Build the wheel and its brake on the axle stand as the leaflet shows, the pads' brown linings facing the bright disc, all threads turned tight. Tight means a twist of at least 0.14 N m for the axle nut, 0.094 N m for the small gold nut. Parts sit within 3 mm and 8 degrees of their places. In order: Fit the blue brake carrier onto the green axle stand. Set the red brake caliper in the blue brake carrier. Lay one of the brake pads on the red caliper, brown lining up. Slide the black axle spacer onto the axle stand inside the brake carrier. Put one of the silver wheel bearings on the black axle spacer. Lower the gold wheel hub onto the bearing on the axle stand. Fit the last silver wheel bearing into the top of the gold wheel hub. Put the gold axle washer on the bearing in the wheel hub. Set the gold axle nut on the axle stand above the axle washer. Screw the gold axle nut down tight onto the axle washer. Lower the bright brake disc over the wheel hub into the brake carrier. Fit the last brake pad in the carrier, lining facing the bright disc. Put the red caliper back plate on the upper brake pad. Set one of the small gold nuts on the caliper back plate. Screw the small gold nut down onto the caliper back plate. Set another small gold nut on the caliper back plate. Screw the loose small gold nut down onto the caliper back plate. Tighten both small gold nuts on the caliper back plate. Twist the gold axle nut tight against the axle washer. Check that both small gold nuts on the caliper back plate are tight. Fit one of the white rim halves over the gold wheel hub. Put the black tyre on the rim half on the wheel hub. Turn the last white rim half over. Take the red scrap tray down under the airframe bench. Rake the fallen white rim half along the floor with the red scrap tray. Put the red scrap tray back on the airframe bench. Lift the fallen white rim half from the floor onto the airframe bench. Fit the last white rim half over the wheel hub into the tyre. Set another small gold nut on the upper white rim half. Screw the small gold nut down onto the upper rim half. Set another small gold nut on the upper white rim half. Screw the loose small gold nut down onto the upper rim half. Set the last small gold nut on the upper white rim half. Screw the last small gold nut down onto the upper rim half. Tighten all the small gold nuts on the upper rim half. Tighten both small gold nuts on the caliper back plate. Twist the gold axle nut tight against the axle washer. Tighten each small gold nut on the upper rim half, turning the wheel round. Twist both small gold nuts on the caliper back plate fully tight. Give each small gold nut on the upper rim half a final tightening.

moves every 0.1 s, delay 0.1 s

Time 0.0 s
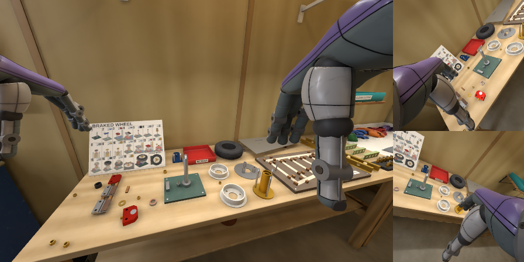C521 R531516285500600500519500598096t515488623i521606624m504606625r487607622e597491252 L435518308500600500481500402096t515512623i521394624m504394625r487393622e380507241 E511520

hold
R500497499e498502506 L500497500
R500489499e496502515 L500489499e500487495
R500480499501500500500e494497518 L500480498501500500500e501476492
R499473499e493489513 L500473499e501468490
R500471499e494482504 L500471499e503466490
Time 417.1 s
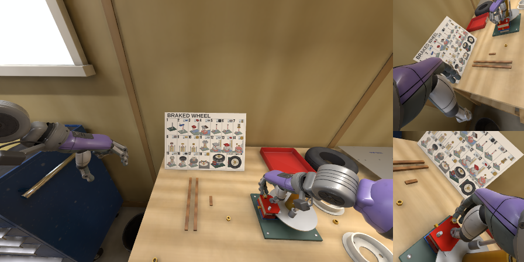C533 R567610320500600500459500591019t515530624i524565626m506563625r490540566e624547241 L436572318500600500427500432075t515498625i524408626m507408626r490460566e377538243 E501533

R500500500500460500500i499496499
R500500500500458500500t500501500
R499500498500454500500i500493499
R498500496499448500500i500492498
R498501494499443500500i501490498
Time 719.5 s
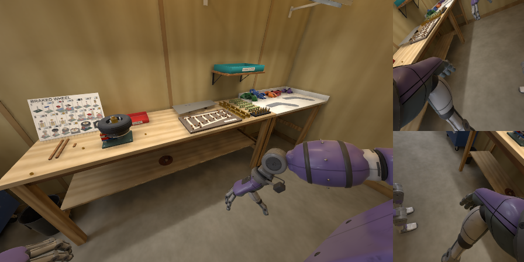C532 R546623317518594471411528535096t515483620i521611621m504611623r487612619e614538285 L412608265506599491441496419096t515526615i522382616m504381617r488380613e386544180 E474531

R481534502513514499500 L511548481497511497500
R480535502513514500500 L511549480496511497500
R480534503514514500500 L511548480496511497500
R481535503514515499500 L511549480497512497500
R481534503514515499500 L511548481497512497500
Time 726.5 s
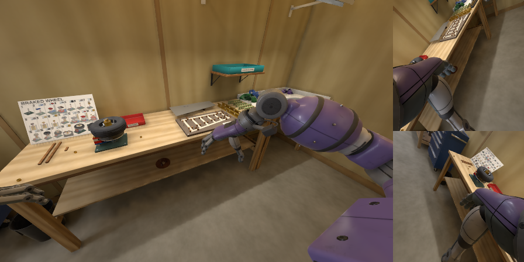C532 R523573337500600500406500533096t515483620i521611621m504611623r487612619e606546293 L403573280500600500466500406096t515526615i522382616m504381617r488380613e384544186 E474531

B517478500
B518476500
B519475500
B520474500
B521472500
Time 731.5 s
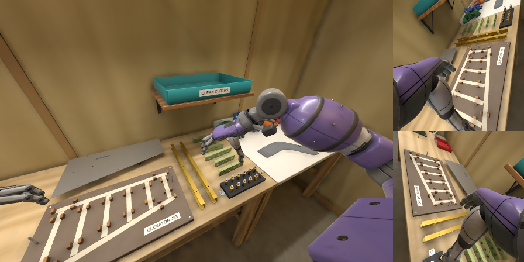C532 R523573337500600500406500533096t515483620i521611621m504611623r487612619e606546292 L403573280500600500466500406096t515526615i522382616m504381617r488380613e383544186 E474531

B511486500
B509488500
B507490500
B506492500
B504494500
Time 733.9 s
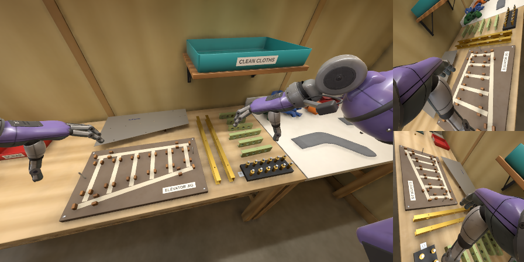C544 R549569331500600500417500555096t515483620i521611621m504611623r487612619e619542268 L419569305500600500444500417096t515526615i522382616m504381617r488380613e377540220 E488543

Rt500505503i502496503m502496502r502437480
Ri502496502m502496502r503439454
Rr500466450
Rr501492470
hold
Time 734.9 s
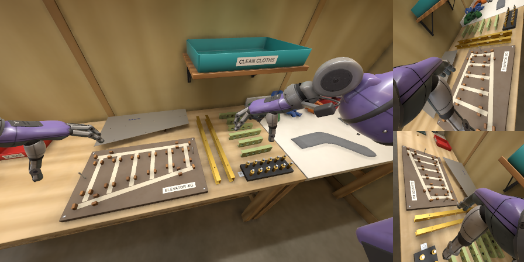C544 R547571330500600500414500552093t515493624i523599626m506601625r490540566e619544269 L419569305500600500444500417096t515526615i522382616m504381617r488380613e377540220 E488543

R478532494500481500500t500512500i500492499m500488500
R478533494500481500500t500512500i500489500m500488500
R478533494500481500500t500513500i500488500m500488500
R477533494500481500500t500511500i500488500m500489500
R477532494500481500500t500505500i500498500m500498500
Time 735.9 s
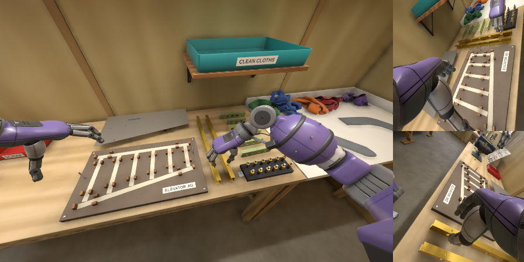C544 R525604324500600500401500487039t515520624i523574625m506574625r490540566e600568280 L419569305500600500444500417096t515526615i522382616m504381617r488380613e377540220 E488543

Rm500501501r500500501
R500500500
hold
Ri499500500
hold
R500500501
R500500502
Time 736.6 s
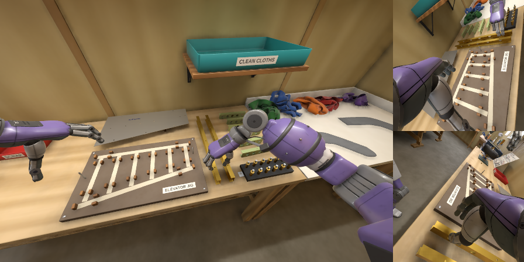C544 R522608323500600500402500481040t515519624i523574625m506574625r490540566e598569281 L419569305500600500444500417096t515526615i522382616m504381617r488380613e377540220 E488543

hold
hold
hold
R500509500
R500519500
R500524499
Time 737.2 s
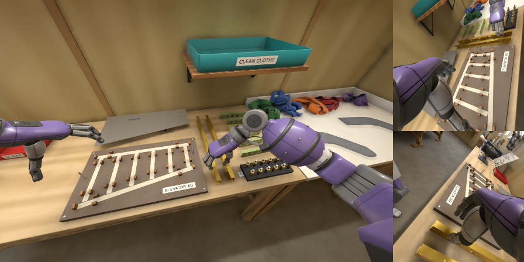C544 R522609324500600500402500481040t515519624i523574625m506574625r490540566e597570281 L419569305500600500444500417096t515526615i522382616m504381617r488380613e377540220 E488543

R500523499
R500519500
R501515500
R500511500
R500510500
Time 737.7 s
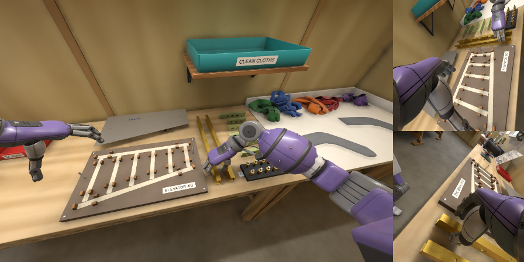C544 R523619324500600500402500481040t515519624i523574625m506574625r490540566e596573279 L419569305500600500444500417096t515526615i522382616m504381617r488380613e377540220 E488543

R500509500
R500508500
R500505500
hold
hold
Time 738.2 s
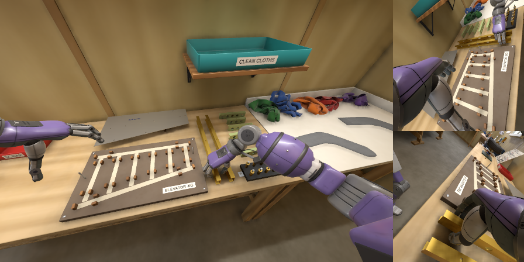C544 R523624324500600500402500481040t515519624i523574625m506574625r490540566e595575278 L419569305500600500444500417096t515526615i522382616m504381617r488380613e377540220 E488543

hold
Rt500504500i500496500m500495500
hold
Rt500504500i500496500m500495500
Rt500503500i500496500m500495500
Rt500503500i500496500m500495500
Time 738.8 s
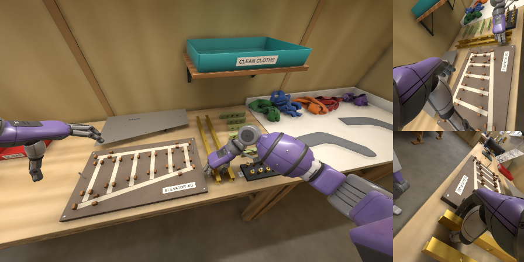C544 R523624324500600500402500481031t515523624i523570625m506569625r490540566e595575278 L419569305500600500444500417096t515526615i522382616m504381617r488380613e377540220 E488543

Rt499503500i500496500m500495500
Rt499503500i500496500m500495500
Rt500504500i500496500m500495500
Rt500504500i500495500m500495500
Rt500504500i500495500m500494500
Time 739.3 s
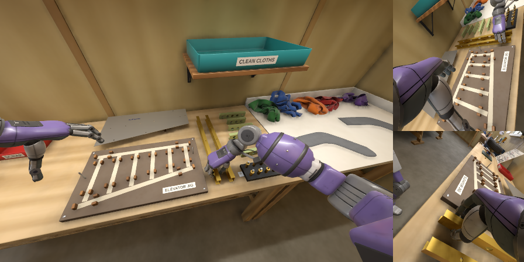C544 R523624324500600500402500481019t515528624i523563625m506561626r490540566e595575278 L419569305500600500444500417096t515526615i522382616m504381617r488380613e377540220 E488543

Rt500504500i500495500m500494500
Rt500504500i500495500m500494500
Rt500504500i500495500m500494499
Rt500504500i500495500
Rt500501500i500497500m500499500
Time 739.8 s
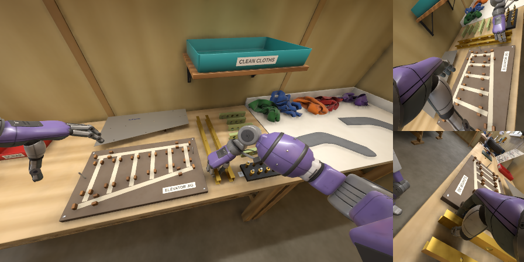C544 R523624324500600500402500481006t515533624i524556626m506551625r490540566e595575278 L419569305500600500444500417096t515526615i522382616m504381617r488380613e377540220 E488543

Rt500505498i499497498m500499499r500500499
Rt501511496i499494497m500496498r500500497
Rt502515495i499493497m500495497
Rr500500497
Rt501513496r500500497
Rr500500497
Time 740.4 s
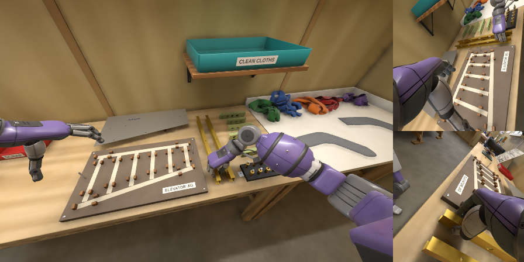C544 R523624324500600500402500481002t515535624i524555625m506548623r490540563e595575278 L419569305500600500444500417096t515526615i522382616m504381617r488380613e377540220 E488543

Rr500500497
Rr500501497
hold
hold
R499499500r500501498
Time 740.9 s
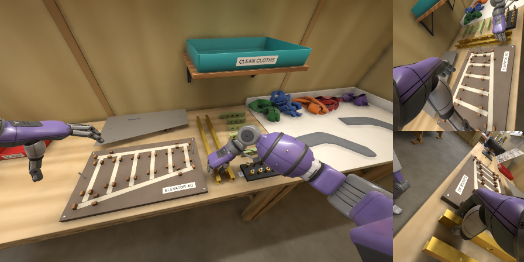C544 R523624324500600500402500481002t515535624i524555625m506548623r490541558e595575278 L419569305500600500444500417096t515526615i522382616m504381617r488380613e377540220 E488543

hold
hold
R499497499i498494498r500501499
R499495499
R499494500
R499492500
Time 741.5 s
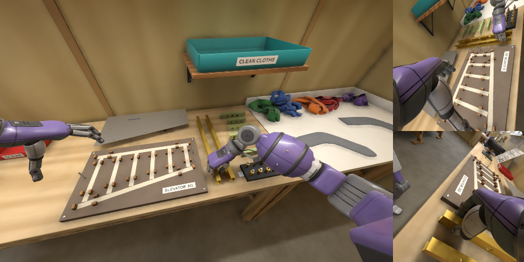C544 R523624323500600500402500481002t515534624i523555625m506548623r490543556e595575278 L419569305500600500444500417096t515526615i522382616m504381617r488380613e377540220 E488543

hold
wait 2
R499496500
R499498500
R499499500
R499500500
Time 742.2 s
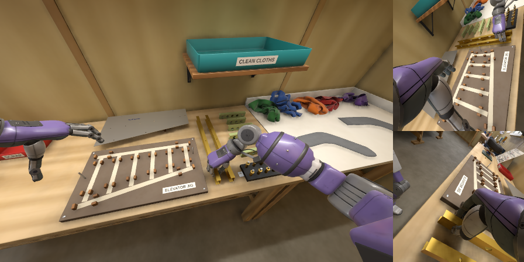C544 R522623324500600500402500481003t515534624i523556625m507549624r490543556e595575278 L419568305500600500444500417096t515526615i522382616m504381617r488380613e377540220 E488543

hold
R499500499
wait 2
Rt501507498i500497499m499498499
Rt500501500i500500501m500500501
Rt500499500i500501500m500501500
Rt500499500i499501500m500502500
Rt500499499i500502499m500502499
R501501500t500499499i500503499m500503499
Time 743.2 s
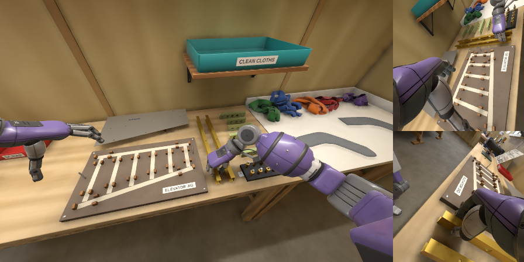C544 R522623324500600500402500481008t515531625i523557626m506551624r490543556e595575278 L419569305500600500444500417096t515526615i522382616m504381617r488380613e377540220 E488543

Rt500493500i500509500m501514500r500499504
Rt500487500i500514500m500519501r500498506
Rt500488500i500514500m500518501r500497507
Rt500494500r500499505
Rt500499500r500500504
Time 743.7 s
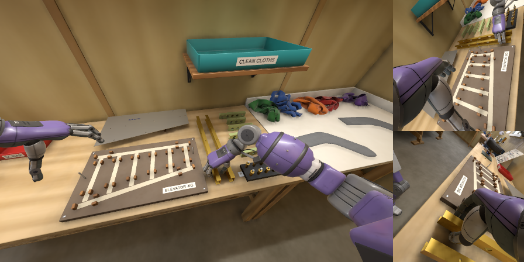C544 R522623324500600500402500481038t515519624i523572625m507572625r490540563e595575278 L419569305500600500444500417096t515526615i522382616m504381617r488380613e377540220 E488543

Rt500501500
hold
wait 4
R500501500
hold
hold
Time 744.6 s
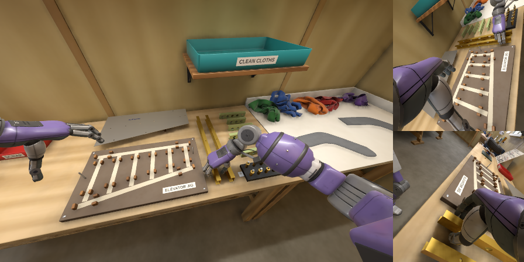C544 R522624324500600500402500481040t515519624i523574625m507574625r490540566e595575278 L419569305500600500444500417096t515526615i522382616m504381617r488380613e377540220 E488543

hold
R500490500
R500480500
R501470500
R502464500
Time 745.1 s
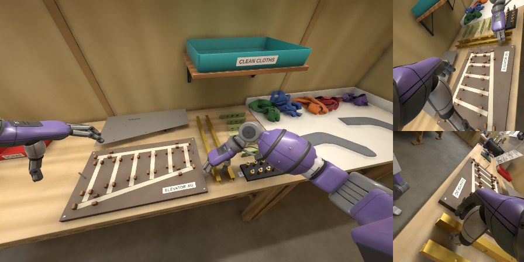C544 R522618324500600500402500481040t515519624i523574625m507574625r490540566e596574279 L419569305500600500444500417096t515526615i522382616m504381617r488380613e377540220 E488543

R507458502500505500500
R512458503500511500500
R518460505500516500500
R521465505500518500500
R523467505499519500500
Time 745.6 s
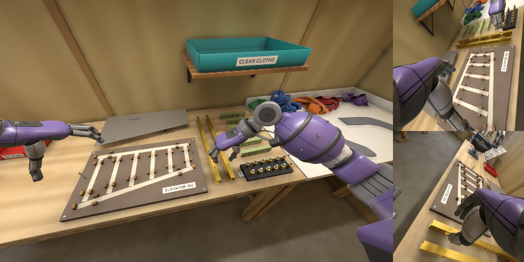C544 R528598325500600501400500498040t515519624i523574625m507574625r490540566e603566279 L419569305500600500444500417096t515526615i522382616m504381617r488380613e377540220 E488543

R523468505499519500500
R523467506500520500500e521473488
R523467506500520500500
R523466506500520500500
R522469505500519500500
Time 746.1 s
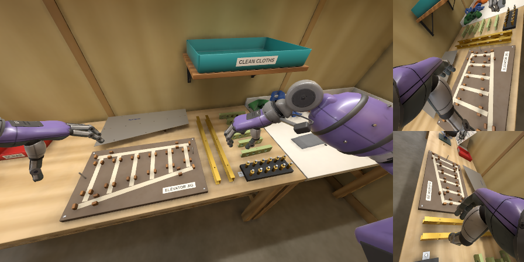C544 R540581328500600500406500533040t515519624i523574625m507574625r490540566e613553273 L419569305500600500444500417096t515526615i522382616m504381617r488380613e377540220 E488543

R521470505500517500500
R518474504500515500500
R511484503500509500500
R504494502500504500500
hold
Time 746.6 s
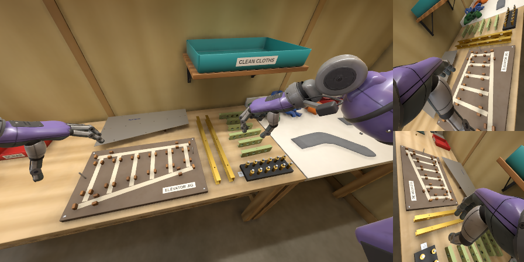C544 R549568330500600500417500555040t515519624i523574625m507574625r490540566e619542268 L419569305500600500444500417096t515526615i522382616m504381617r488380613e377540220 E488543

hold
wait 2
B500502500
B501504500
B501506500
B501507500
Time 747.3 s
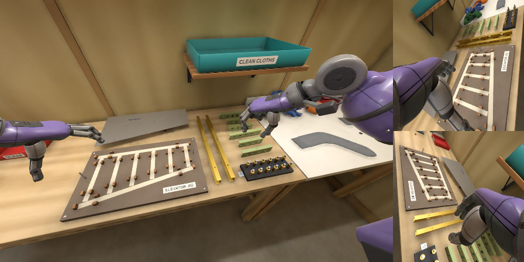C544 R549569330500600500417500555040t515519624i523574625m507574625r490540566e619542268 L419569305500600500444500417096t515526615i522382616m504381617r488380613e377540220 E488543

B500509500
B501510500
B501512500
B501513500
B501515500
